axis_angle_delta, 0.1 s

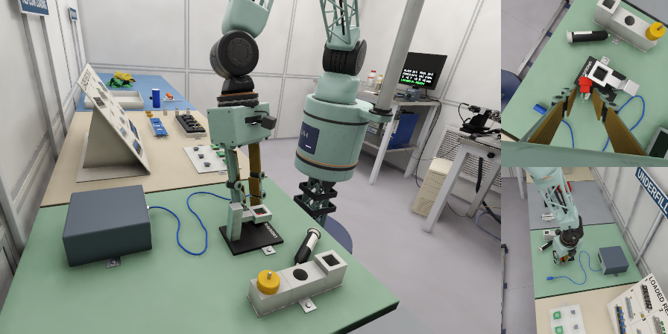R 637 437 36, -10 24 -97, 92 38 0, 42. Camera 897 906 394, -43 -80 -42, -90 43 10

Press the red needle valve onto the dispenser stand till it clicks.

position: 0.0 0.0 0.0; rotation: 0.00 -0.05 1.00 0.2; gripper: 0.2
